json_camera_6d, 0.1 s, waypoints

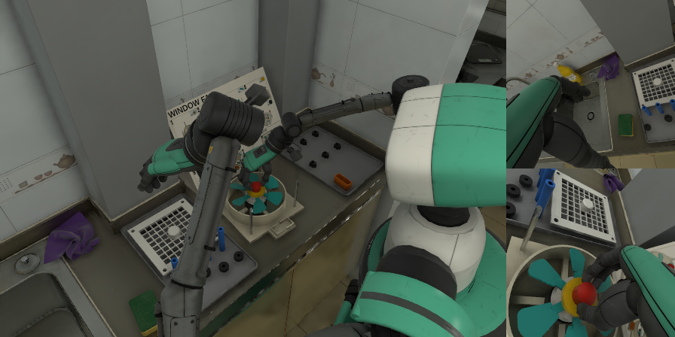R 10 49 1182, 0 73 68, -97 17 -19, 25, tips 14 27 124, 23 67 125, 6 67 125, -10 40 59, -21 40 54. L -111 37 648, 0 73 69, 87 34 -36, 96, tips 15 12 123, 21 -106 124, 4 -106 125, -13 -107 122, -28 -104 102. Base. Camera 1719, 1 -73 -69
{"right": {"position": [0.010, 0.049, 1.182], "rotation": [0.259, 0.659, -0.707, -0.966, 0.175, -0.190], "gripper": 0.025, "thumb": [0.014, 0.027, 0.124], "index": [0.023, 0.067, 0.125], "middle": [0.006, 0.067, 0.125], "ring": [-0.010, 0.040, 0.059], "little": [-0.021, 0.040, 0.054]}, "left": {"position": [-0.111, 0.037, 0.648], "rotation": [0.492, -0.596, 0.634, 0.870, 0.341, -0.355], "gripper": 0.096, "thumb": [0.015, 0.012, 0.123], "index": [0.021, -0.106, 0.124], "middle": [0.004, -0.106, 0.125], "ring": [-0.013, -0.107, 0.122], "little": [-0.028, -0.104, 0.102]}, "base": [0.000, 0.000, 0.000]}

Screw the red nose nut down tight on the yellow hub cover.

{"right": {"position": [0.010, 0.050, 1.181], "rotation": [-0.073, 0.675, -0.734, -0.997, -0.054, 0.050], "gripper": 0.010, "thumb": [0.016, 0.042, 0.120], "index": [0.023, 0.062, 0.124], "middle": [0.006, 0.060, 0.123], "ring": [-0.010, 0.041, 0.057], "little": [-0.021, 0.041, 0.052]}, "left": {"position": [-0.110, 0.037, 0.648], "rotation": [0.493, -0.595, 0.635, 0.870, 0.341, -0.356], "gripper": 0.096, "thumb": [0.015, 0.012, 0.123], "index": [0.021, -0.106, 0.124], "middle": [0.004, -0.106, 0.125], "ring": [-0.013, -0.107, 0.122], "little": [-0.028, -0.104, 0.102]}, "base": [0.000, 0.000, 0.000]}
